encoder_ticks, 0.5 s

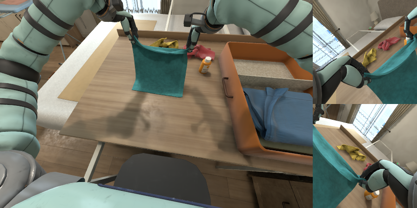R joints 94 48 -55 100 96 -102 99, 575 -52 177, -1 13 -99, 100 9 0, 1, tips 12 34 103, 18 48 104, 4 48 104. L joints 78 61 -34 102 104 -99 80, 575 165 200, -4 -26 -97, -99 14 0, 1, tips 11 -32 104, 17 -46 105, 4 -46 104. Torso joints 191. Base. Head 9 49. Camera 168 12 425, 50 10 -86, 15 -99 -3
3118,2592,1424,3182,3136,889,3172,1,12,34,103,18,48,104,4,48,104,2935,2743,1661,3213,3226,923,2962,1,11,-32,104,17,-46,105,4,-46,104,191,0,0,2048,2145,2602

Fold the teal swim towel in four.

3059,2523,1426,3034,3022,996,3031,0,14,44,99,17,41,101,4,46,103,2897,2645,1661,3073,3114,990,2834,0,14,-47,98,17,-37,101,4,-42,102,191,0,0,2048,2145,2602
